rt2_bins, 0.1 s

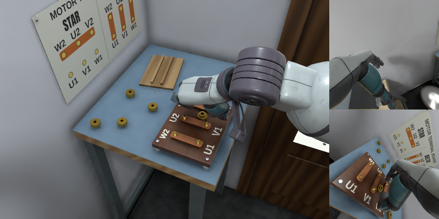R 664 -376 56, 0 -46 -89, 100 -2 1, 24, tips 24 27 133, 25 89 135, 9 54 94. L 825 151 330, 0 0 -100, -100 0 0, 119, tips 21 13 152, 30 -130 154, 6 -130 154. Base. Camera 518 105 570, 33 -62 -71, -90 -43 -4

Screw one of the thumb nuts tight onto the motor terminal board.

0 129 127 123 128 128 128 203 128 128 128 128 128 128 128 128 128 128 128 128 128 128 128 0 128 128 128 128 128 128 128 128 128 128 128 128
